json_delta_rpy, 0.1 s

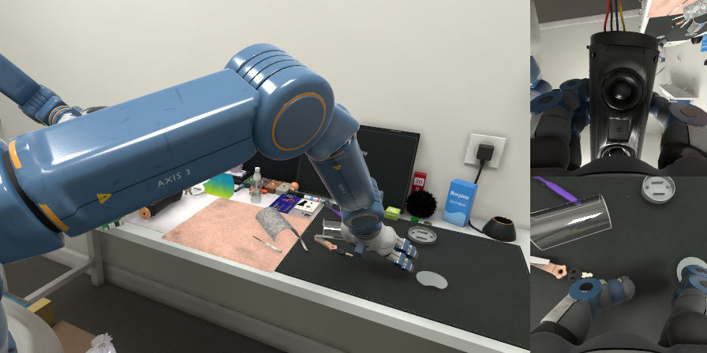R 662 -453 50, 67 -8 -74, -12 -99 0, 52, tips 0 5 101, 15 80 112, -15 80 112. L 460 74 233, -13 -96 -24, 99 -14 0, 51, tips 0 38 115, 22 -34 116, -8 -36 117. Camera -92 -522 473, 86 37 -36, 42 -91 5

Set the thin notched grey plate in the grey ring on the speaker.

{"right": {"position": {"x": 8.1, "y": -14.8, "z": 0.8}, "rotation": {"roll": -0.3, "pitch": -1.8, "yaw": -0.1}}, "left": {"grip": 0.32}}
